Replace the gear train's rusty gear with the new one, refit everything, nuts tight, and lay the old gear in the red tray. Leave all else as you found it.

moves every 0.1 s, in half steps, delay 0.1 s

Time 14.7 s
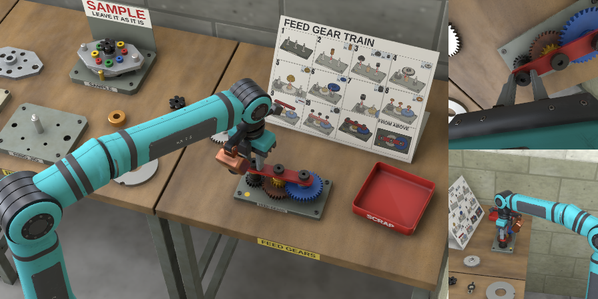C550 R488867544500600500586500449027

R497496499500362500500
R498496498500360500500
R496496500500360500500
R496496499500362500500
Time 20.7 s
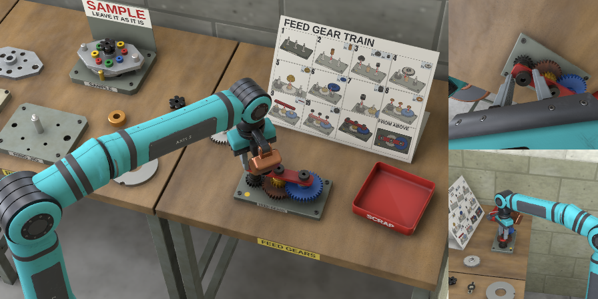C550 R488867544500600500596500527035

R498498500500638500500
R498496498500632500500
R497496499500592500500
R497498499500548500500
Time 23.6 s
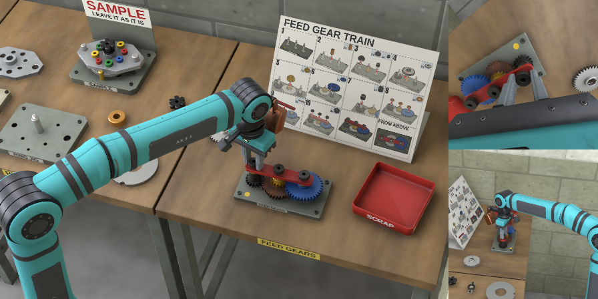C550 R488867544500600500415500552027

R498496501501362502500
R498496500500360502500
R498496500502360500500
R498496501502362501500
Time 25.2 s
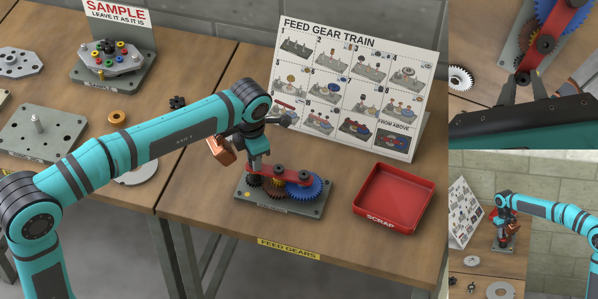C550 R488866544500600500538500407027

hold
R498498499
R498498499500508500500
R498498499500546500500
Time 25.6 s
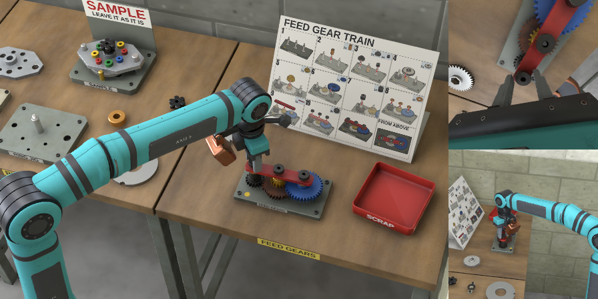C550 R488866544500600500537500407037

R498498499500590500500
R498498499500622500500
R498498500500636500500
R498496498500638500500
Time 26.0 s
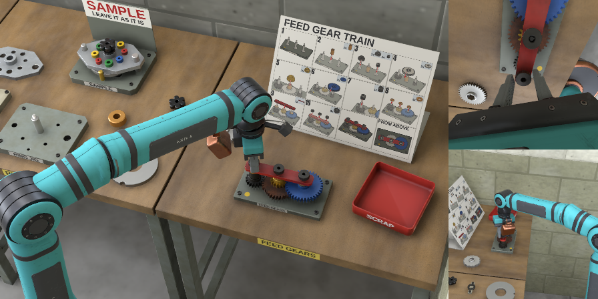C550 R488866544500600500495500400035

R498496499500638500500
R497496499500638500500
R497498500500638500500
R496498499501640498500
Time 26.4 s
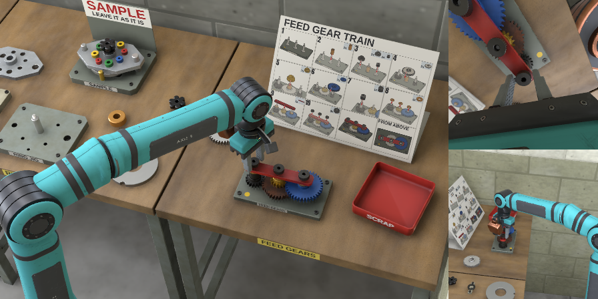C550 R488866544500600500423500436035

R496498498501638498500
R497496497501638498500
R498496498500638500500
R498498500500638500500
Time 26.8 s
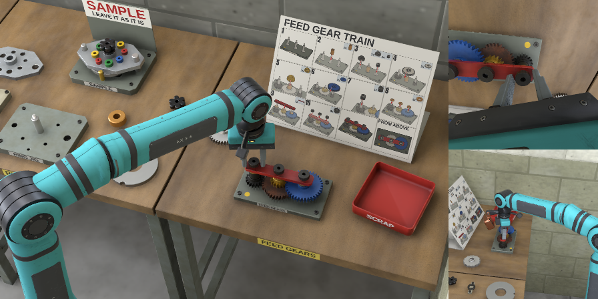C550 R488866544500600500401500515035

R498498501500638500500
R497498499500638500500
R499496499500640500500
R497496498498640499500
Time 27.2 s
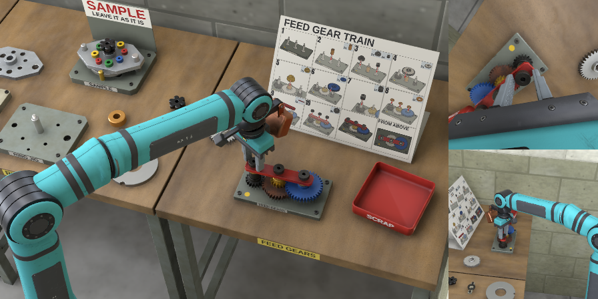C550 R488866544500600500445500583035

R498498499498638499500
R496498499498638500500
R498498500500638500500
R498496499500638500500
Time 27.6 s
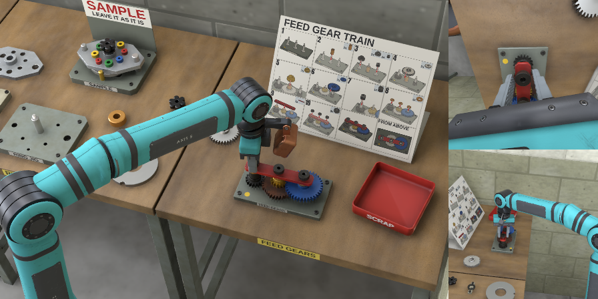C550 R488866544500600500525500597035

R497496499499638498500
R497498500499638498500
R497498500500638500500
R498498499500638500500
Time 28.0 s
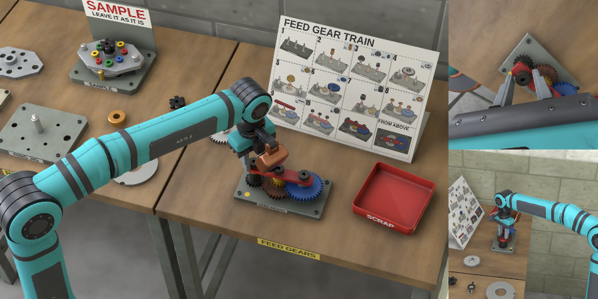C550 R488866544500600500589500546035

R499496498500638500500
R498496498500638500500
R498498498500632500500
R497498499500592500500
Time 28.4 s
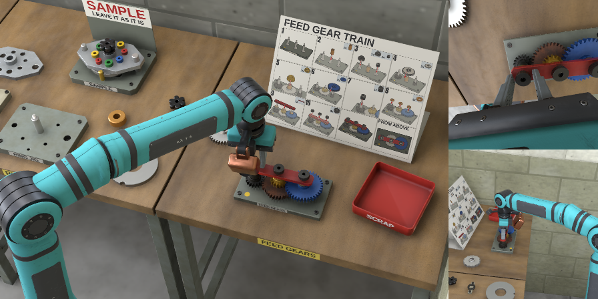C550 R488866544500600500594500465035

R497498499500548500500
hold
R497496500500502500488
hold
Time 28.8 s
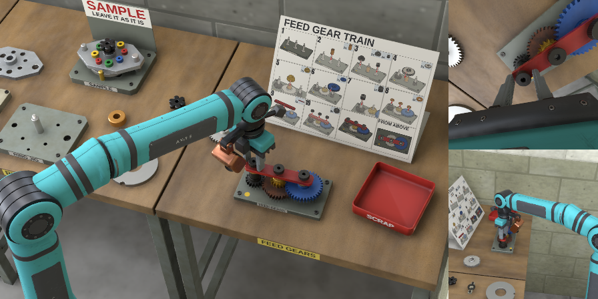C550 R488866544500600500572500431035

hold
hold
R497498500500492500500
R497498500500454500496
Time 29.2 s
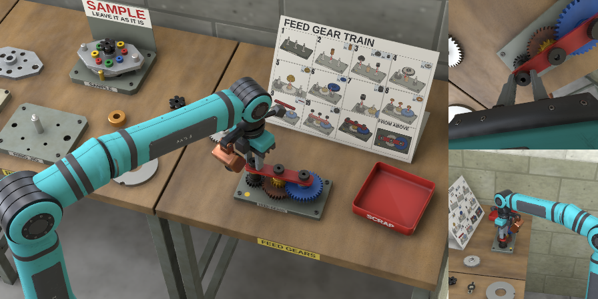C550 R488866544500600500572500431027

R497498500500410500500
R497498500500376500500
R497498499500364500500
R497498499500360500500
